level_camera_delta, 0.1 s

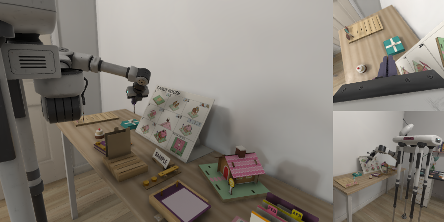R -175 281 1095, -30 72 62, 90 0 44, 2. Base. Camera 1301, 1 29 96, 100 -4 0

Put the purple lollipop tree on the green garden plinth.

R542493465500502500498 B500500500
